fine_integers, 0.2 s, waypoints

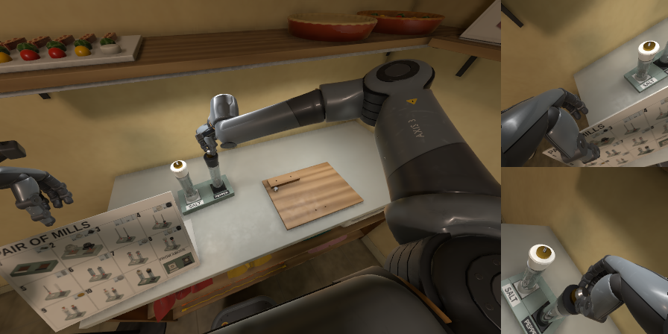R 629 -7 264, 1 -1 -100, 88 48 0, 18, tips 17 30 123, 25 65 124, 6 63 123, -13 42 57. L 434 356 337, -34 -9 -94, -90 -26 35, 59, tips 17 -9 124, 27 -85 125, 6 -85 125, -16 -85 121. Base. Head -16 47. Camera 127 -22 683, 66 -19 -73, -28 -96 0
62911,-685,26382,16016,26902,-9,1767,1674,3009,12282,2518,6526,12432,560,6326,12338,-1349,4219,5672,43382,35569,33671,22732,-17132,-3206,5942,1657,-878,12386,2699,-8451,12480,560,-8489,12465,-1601,-8501,12068,0,0,0,-2796,8202

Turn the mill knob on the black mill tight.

62966,-493,26582,25311,18514,116,320,1853,4008,12064,2466,5859,12300,560,6002,12237,-1342,4257,5629,43390,35519,33667,22735,-17135,-3198,5910,1665,-854,12384,2706,-8470,12481,560,-8509,12468,-1612,-8519,12069,13,-2,-1,-2793,8201
